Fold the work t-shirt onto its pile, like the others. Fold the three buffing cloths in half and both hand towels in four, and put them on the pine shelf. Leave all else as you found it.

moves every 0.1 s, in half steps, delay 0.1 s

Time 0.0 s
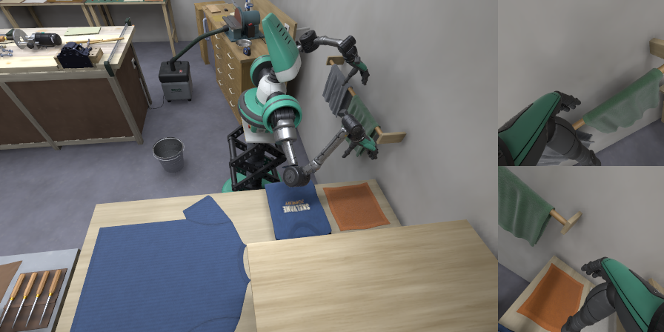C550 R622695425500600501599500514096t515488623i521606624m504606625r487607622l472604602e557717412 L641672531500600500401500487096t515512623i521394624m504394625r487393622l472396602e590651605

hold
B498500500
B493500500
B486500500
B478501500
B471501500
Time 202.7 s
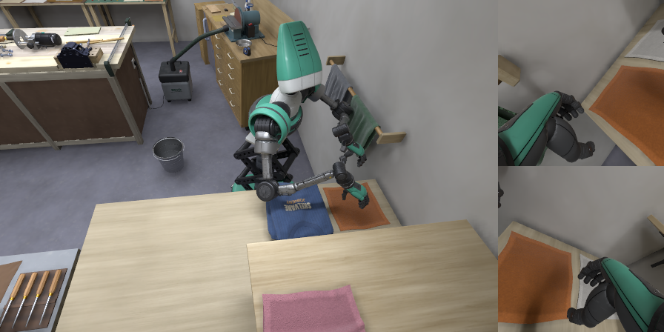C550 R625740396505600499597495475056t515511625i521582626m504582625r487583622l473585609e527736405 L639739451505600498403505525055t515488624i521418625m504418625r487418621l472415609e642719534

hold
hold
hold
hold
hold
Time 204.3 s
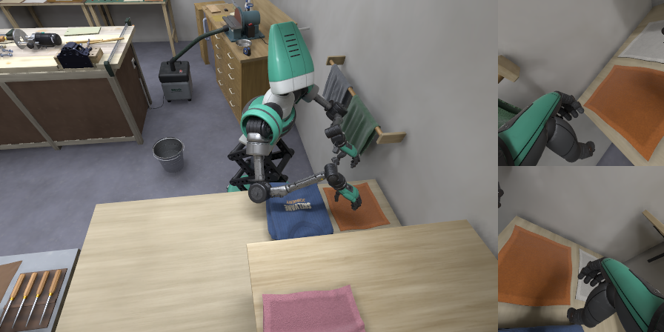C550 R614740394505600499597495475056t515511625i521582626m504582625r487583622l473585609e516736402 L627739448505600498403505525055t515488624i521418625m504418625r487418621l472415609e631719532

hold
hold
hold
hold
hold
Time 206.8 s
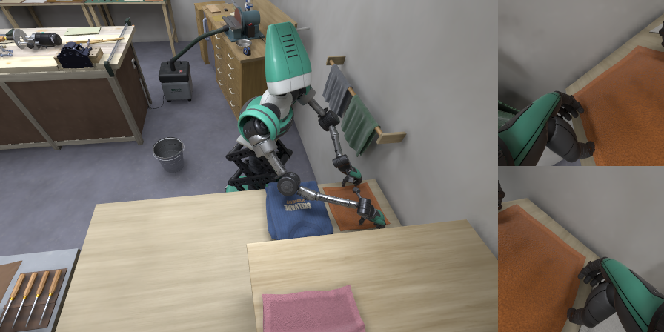C550 R652771383501600500599499515056t515511625i521582626m504582625r487583622l473585609e550727409 L643771438502600500401502486055t515488624i521418625m504418625r487418621l472415609e620726521

R500500500
hold
R501502502 L500502500
R502514503 L503518501
R502528506502498499500 L503532501
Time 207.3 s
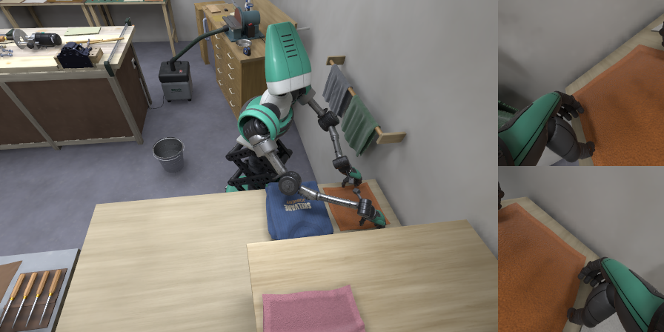C550 R653772383502600500599498515056t515511625i521582626m504582625r487583622l473585609e551726409 L643772438502600500401502485055t515488624i521418625m504418625r487418621l472415609e620726521

R501522504 L503524501
hold
hold
hold
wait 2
R499502498
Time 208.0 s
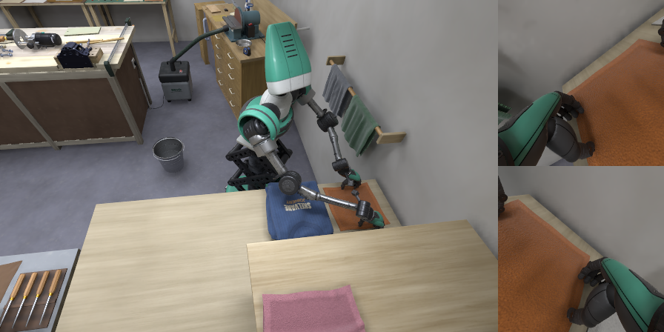C550 R653776384502600501599498515056t515511625i521582626m504582625r487583622l473585609e551727410 L644776438502600500401502485055t515488624i521418625m504418625r487418621l472415609e619728521

hold
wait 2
L500500500
R500502500 L500504500
R500506500 L500506500
R500506500 L500506500
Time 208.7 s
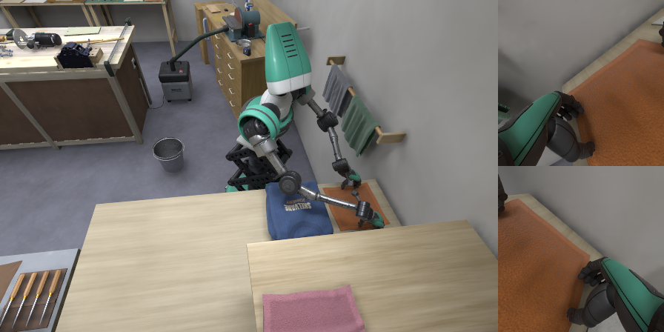C550 R653776384502600501599498515056t515511625i521582626m504582625r487583622l473585609e551727410 L644777438502600500401502485055t515488624i521418625m504418625r487418621l472415609e619728521

R498506501 L498506501
R498506501 L498506501
R500508500 L500506500
Rt501500500 L500508500
Lt500501500m501499500
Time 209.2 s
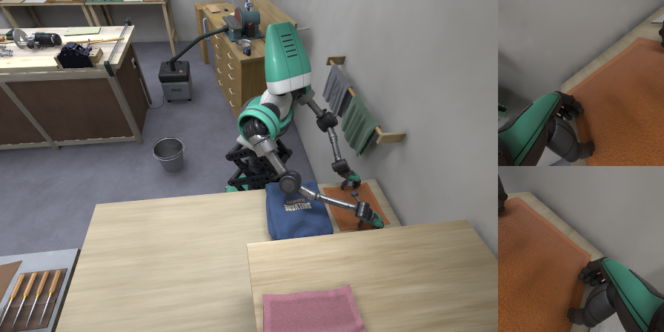C550 R653778384502600501599498515056t514511624i521582626m504582625r487583622l473585609e552727410 L644778438502600500401502485055t515488624i521418625m504418625r487418621l472415609e618728521

R500508500i499500500 Lt500501501
hold
Rm501501500
Lt500502500
hold
Li499500500
Rt501504500i500499500m500499500r500495500l500496500 Lt500498500i500502500m500501500r500504500l500504500
Rt501512499i500494499m500497499r500494500l500494500 Lt501490499i500505500m500502500r500506500l500506500
R500510500t502520497i500490499m500495499 Lt501483498i500509499m500504499
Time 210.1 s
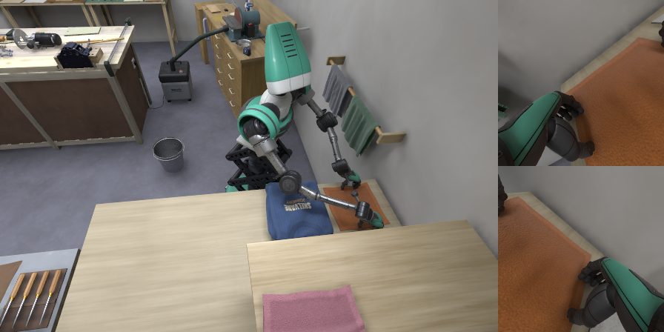C550 R653778384502600500599498516056t515511624i521582625m504582625r487580622l473582610e552727410 L644778438502600500401502485054t515488624i521418625m504418625r487420621l472418609e618728521

Rt502521497i500489499m500494499r500496500l500497500 Lt501482497i500509499m500505499r500503500l500503500
R500508500t501518497i500490499m500493500r500495500l500496500 Lt501483497i500510499m500507499r500504500l500504500
Rt500506499m500494500r500494500l500494500 Lt501493499i500506500m500506500r500506500l500505500
Rt499499501i500496500m500495500r500493500l500493500 Lt500500501m500505501r500506500l500506500
R497508499t499495502r500494500l500494500 L498506501t500504502r500506500l500506500
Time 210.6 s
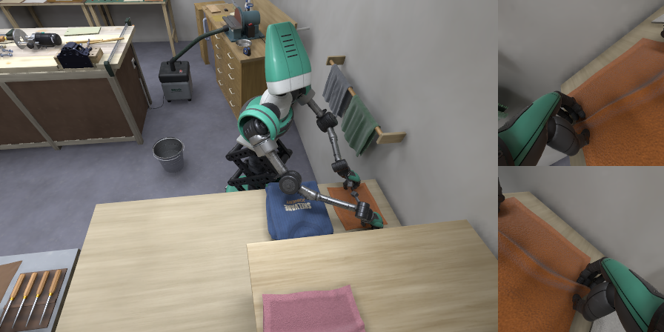C550 R653778384503600501599497515022t516534621i521569624m505572624r487572622l473574609e552727411 L644778438502600500401502485024t516467622i521430625m505426624r487428621l472425609e618728521

Rt499494502i500500501m499498501r500495500l500495500 Lt499505502m500503501r500505500l500505500
hold
R497510499t500495502r500498500l500498500 Lt499504501r500502500l501502500
Rm500499500r500498500l500498500 Lt500504501r500502500l501502500
Rt500495501r500499500l500499500 Lt500505501i500500501r500501500l500501500
Rt500492501i500503500m500502500r500504500l500504500 Lt500507501i500497501m499498500r500496500l500496500
Rt500489501i500506500m500505500r500509500l500509500 Lt500510501i500495500m499496500r500491500l500491500
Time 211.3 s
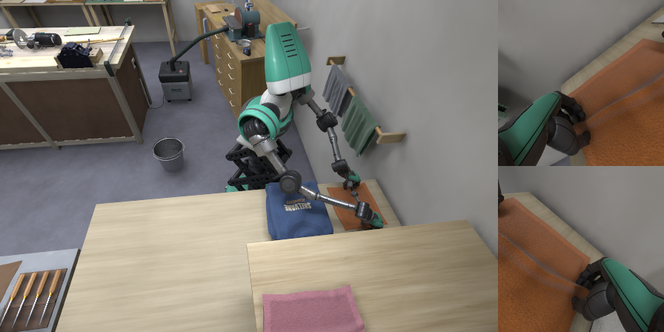C550 R653778384503600501599497515023t515531623i521568625m504570625r487565622l472567610e552727411 L644778438503600500401502485025t515470623i521431625m505429625r487435621l473432609e618728521

Rt500488501i500507500m500506500r500510500l500510500 Lt500510501i500494500m500496500r500490500l500491500
Rt500488502i501506501m500505501 Lt500510501i500495500m500496501r500494500l500494500
Rt500489502i501504501m500503501 Lt500510501i500496501m500497501
Rt500490501i500503501m500502501 Lt500509501m500497501
Rt500491500i500502500 Lt500508501i500498500
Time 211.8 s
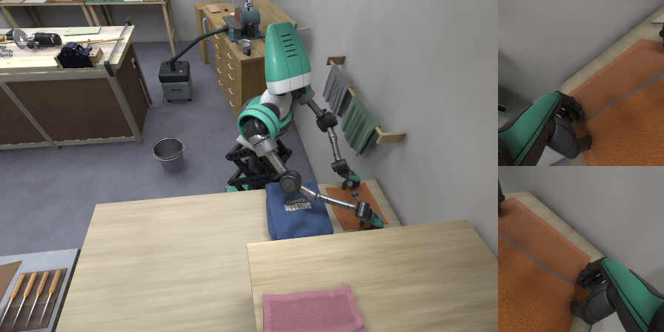C550 R653778384503600500599497515039t515522624i521576626m504576625r487576622l472578610e552727411 L644778438502600500401502485038t515479624i521425625m504425625r487424621l472422609e618728521

R497512499t500501500i500499500m501500500r500496500l500496500 Lt500499500i500501499m500500501r500505500l500505500
R497510499t500508499i500495499m500498499r500494500l500494500 Lt500492499i500505499m500502499r500506500l500506500
Rt501516498i500492499m500496499 L500508500t501485498i500508499m500504499
Rt502522495i499489498m500494499 Lt502480496i500510499m500506499
Rt502525492i499487497m500493498 Lt503476493i500512498m500507499r500501500l500502500
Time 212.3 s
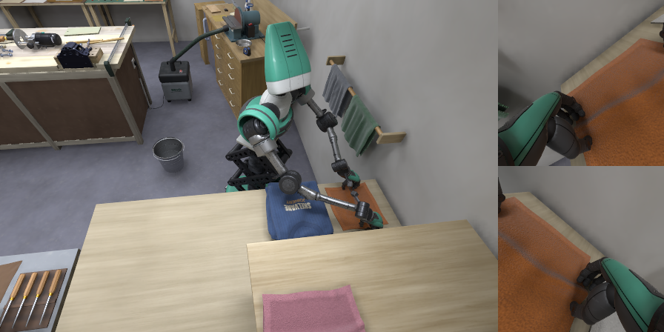C550 R653778384502600500599498515034t515525623i521573625m504574625r487571622l472572610e552727411 L643778438502600500401502485033t515475623i521428625m504426625r487430621l472428609e618728521

Rt501515495m500494499r500498500l500498500 Lt501485495m500506499r500503500l500503500
R497508499t500506499m500496500r500496500l500496500 Lt500493498i500507498m500505499r500505500l500505500
Rt500499502i500497500r500495500l500495500 L498506501t499502502i500503500m500503501r500506500l500505500
R497508499t499495503i500499501m500499501 Lt499506503i500501501m500501501l500504500
Rt499493503r500497500l500497500 Lt499507503i500500501r500503500l500503500
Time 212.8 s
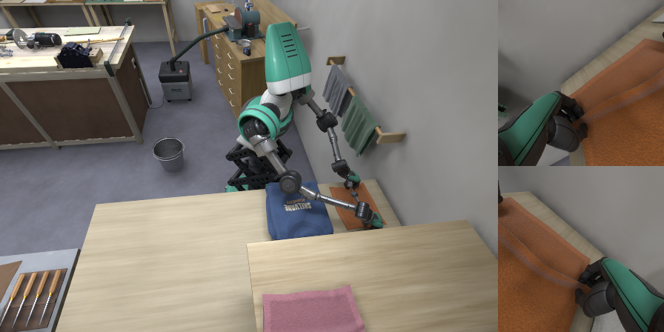C550 R653778384503600501599497515005t517545619i520563623m504566623r487566622l472568610e552727411 L644778438502600500401502485006t517457619i521437623m504434623r487435621l472433609e618729521

R497510499t499492503i501500501m500500501r500497500l500497500 L498508501t499506503m500501501r500503500l500503500
Rt499493503i501501501 Lt499506502i500499500
Lm500500501r500501500
Rt500493502i500502501r500502500l500502500 Lt499506502i500498501r500498500l500498500
Rt500494502i500503501m500502501r500501500l500501500 Li500497501m500499501r500499500l500499500
Rt500499500i500501500m500500501r500499500l500499500 Lt500500501i500499500m500500501l501500500
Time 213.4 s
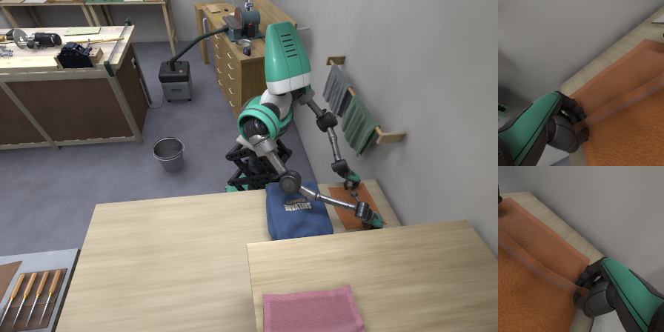C550 R653778384503600501599497515013t515537623i521563625m504566624r487563622l472565610e552727411 L644778438503600500401503485014t515465623i521437624m504435625r487438621l472436609e618729521

Rt500504499i500498499m500499500 Lt501494499i500502500m500502500r500502500l500502500
Ri500498500 Lt500496499
R497510499t501509497i500495499m500498499 L500508500t501491497i499506499m500503499
Rt502516494i500491498m500496499 Lt501489496i499507498m500504499r500501500l500502500
Rt502519492i500489496m500494498r500499500l500499500 Lt502482492i499511496m500506498r500501500
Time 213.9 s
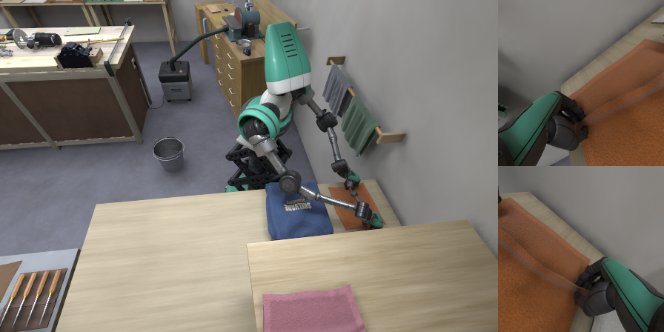C550 R653778384503600501599497515006t516542621i521561624m504565624r487562622l472564610e552727411 L644778438503600500401502485006t516459622i521439624m504437624r487440621l472438609e618729521

R497510499t502517492i499488496 Lt502481491i500511496m500507498
Rt502517492m500496499r500498500l500498500 Li500512496r500501500
Ri499487496
Rm500496499 Lt502482492r500501500
Rt502517492i500486496r500499500l501499500 L500508500m501506498r500501500l500501500
Rr500499500 Li499513496m501507498r500501500
Rt502518491m501496499l500499500 Lt502482491r500501500
Ri499486495m501495499r500499500l500499500 Lr500501500l500501500
Lt502481491m500507498r500501500
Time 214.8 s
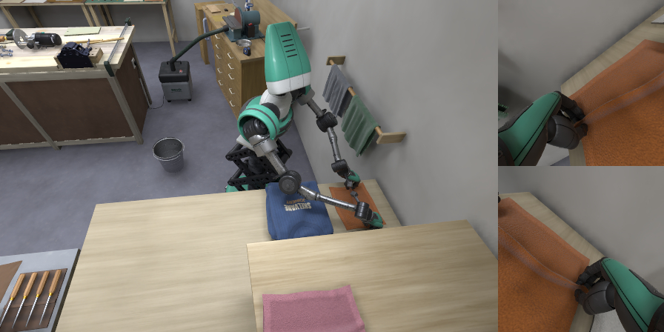C550 R653778384503600501599497515001t516545621i521561625m504561624r487559622l472560610e552727411 L644778438503600500401503485002t516456621i520440625m504439624r487442621l472440609e618728521

Ri499485495r500499500l500499500 Li500514495
hold
Rt502519491 Lm500508498r500501500l500501500
R499506498m500495498r500499500 L499504503
R497496499499502503500l500499500 L499494503501502502500
R496480498 L501480502t502480490
R494462499498502501500i500484494 L503462501500502500500i499514495
R493450500500504500500m500494498 L501450502500502500500
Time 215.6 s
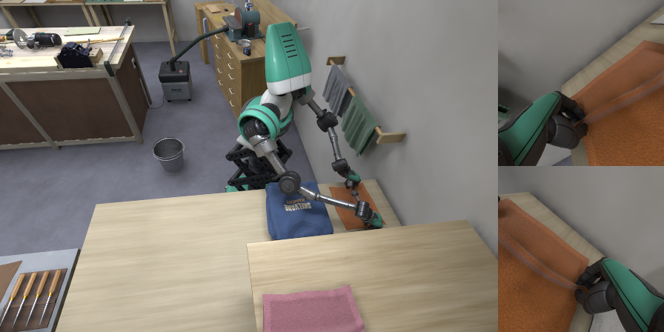C550 R653776384502600500599498515000t516545621i521561625m504560624r487557622l472559610e551728410 L644776438502600500401502486001t517456621i521440625m504440625r487444621l472442609e619728521

R491450501 L502448503500502500500
R490450499500506500500t502519490r500499500 L502450503502506499500m501507497r500501500l500501500
R487452499501510497500 L501452502501510497500
R483454499499512496500l500499500 L501452502499512496500e518480510
R477454501499514496500 L502454503501514494500
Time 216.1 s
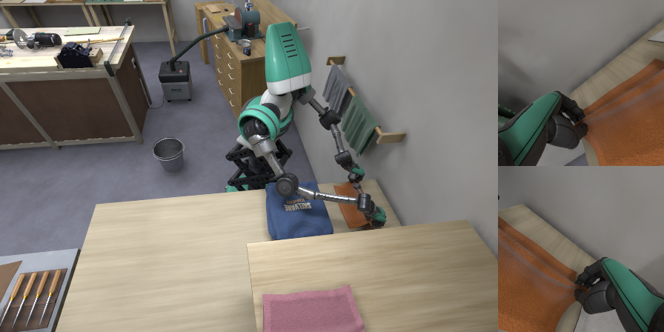C550 R650763384503600500600497509000t517545621i522560625m504559624r487556622l472559610e547728407 L644763439503600500400503491001t517456621i521440625m504440625r487444621l472442609e622724522

R473456503499514496500 L502458503501514494500
R471460503501514494500 L501460504499514496500
R469460501500514493500 L502460503498514494500i500515495
R469462504501514494500t502519491 L501462502500514493500
R466464506499518496500 L499464503500518493500
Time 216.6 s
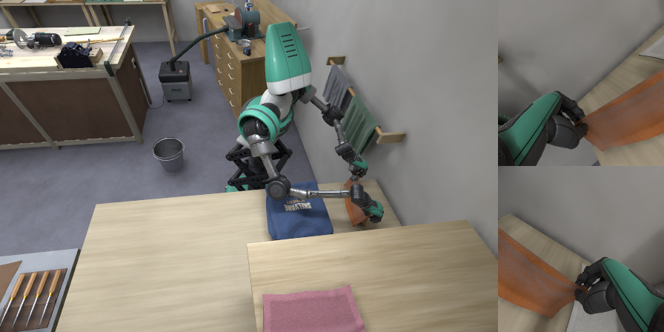C550 R643751384509600499599491496000t516545621i522560625m504559624r487556622l472558610e538731404 L645751440509600499400509504001t517456621i521440625m504440625r487445621l472443609e626720525

R464464507497520492500 L498464501500520493500t501479490m500507497
R462466508496522491500t502520491 L498466501497522492500
R461468509497522492500 L498468501496522491500
R462472511497522492500t502519490 L498472501496522491500i498516494m500508497r500501500l501501500e516484525
R460474512497522492500t503519490i498483494m501493497r500499500 L498474501496522491500
